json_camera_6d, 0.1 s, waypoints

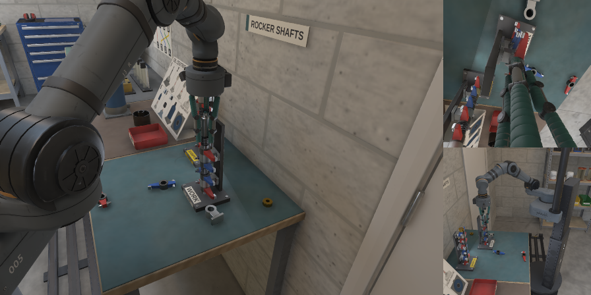R -48 -33 803, -3 85 52, -5 52 -85, 25. Base. Camera 608, 3 -86 -51
{"arm": {"position": [-0.048, -0.033, 0.803], "rotation": [0.998, 0.052, -0.028, -0.051, 0.516, -0.855], "gripper": 0.025}, "base": [0.000, 0.000, 0.000]}

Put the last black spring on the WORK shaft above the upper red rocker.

{"arm": {"position": [-0.048, -0.027, 0.807], "rotation": [0.998, 0.052, -0.035, -0.056, 0.518, -0.853], "gripper": 0.020}, "base": [0.000, 0.000, -0.001]}
